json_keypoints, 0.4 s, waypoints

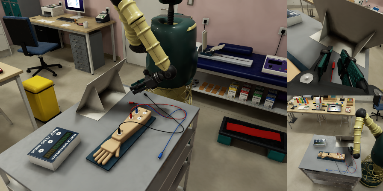R 516 -113 126, 11 -84 -53, -99 -12 -1, 27. Base. Camera 1581 257 800, -81 -24 -54, -28 96 -1
{"arm": {"points": [502.7, -12.1, 189.5, 538.8, -110.5, 126.6, 492.4, -116.2, 126.2]}, "base": [0.0, 0.0, 0.000]}

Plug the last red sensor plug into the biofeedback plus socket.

{"arm": {"points": [490.1, 7.2, 98.9, 525.1, -101.9, 56.3, 478.5, -106.7, 56.1]}}
